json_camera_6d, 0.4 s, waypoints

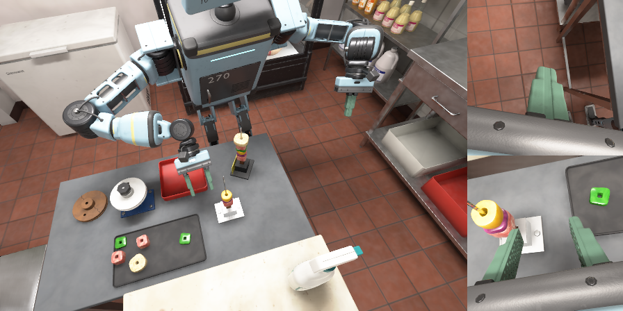R -107 113 763, 27 94 18, -94 30 -15, 54. L 412 -154 816, 1 91 41, -100 -3 9, 0. Base. Camera 824, -5 -58 -81
{"right": {"position": [-0.107, 0.113, 0.763], "rotation": [0.193, 0.129, -0.973, -0.942, 0.302, -0.147], "gripper": 0.054}, "left": {"position": [0.412, -0.154, 0.816], "rotation": [-0.093, 0.407, -0.909, -0.996, -0.030, 0.088], "gripper": 0.000}, "base": [0.000, 0.000, 0.000]}

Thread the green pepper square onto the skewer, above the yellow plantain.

{"right": {"position": [-0.173, 0.247, 0.754], "rotation": [-0.017, 0.168, -0.986, -0.998, 0.064, 0.028], "gripper": 0.054}, "left": {"position": [0.412, -0.154, 0.815], "rotation": [-0.093, 0.408, -0.908, -0.996, -0.030, 0.089], "gripper": 0.000}, "base": [0.000, 0.000, 0.000]}
